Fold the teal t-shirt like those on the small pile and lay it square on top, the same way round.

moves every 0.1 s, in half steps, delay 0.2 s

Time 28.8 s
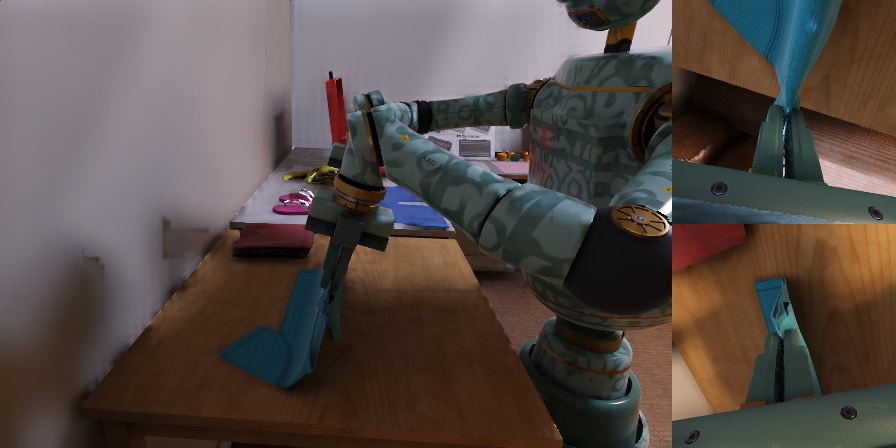C520 R504572480474597502596526494003e558528539 L498571382474597501596526494004e560534330

hold
L500498500
hold
hold
hold
hold
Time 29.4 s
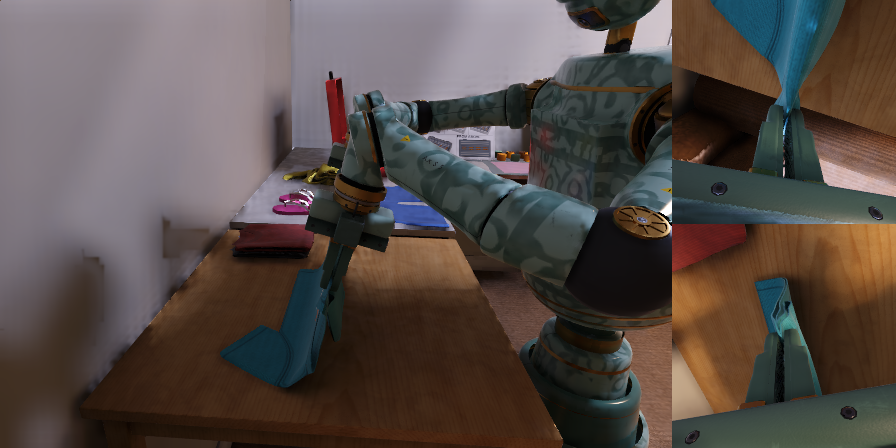C520 R504572480474597502596526494003e558528539 L498571382474597502596526494004e560534330

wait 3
R508504500 L510504499
R516508500e506514507 L516508498
R522512498499500502500 L520512499501500502500
R522514498 L523512500
R523514500501500502500 L524514498501500502500
R525516500501500502500 L524516498499500504500
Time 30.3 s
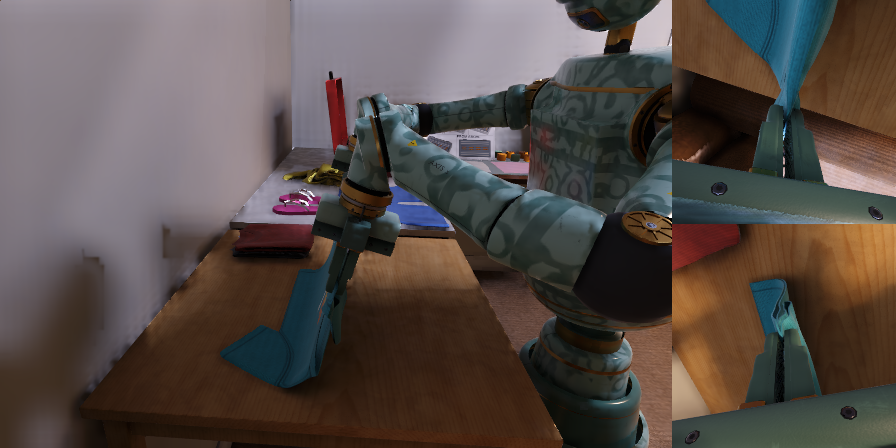C520 R507574480474596501596526494003e559530540 L501573382473596502596527494004e562535328

R527516499501500504500 L524518498
R527518499501500504500 L526518497501500504500
R526520497499500504500 L527518499501500504500
R526522497499500504500 L527522499501500504500
R527522499501500504500 L527524499499500504500
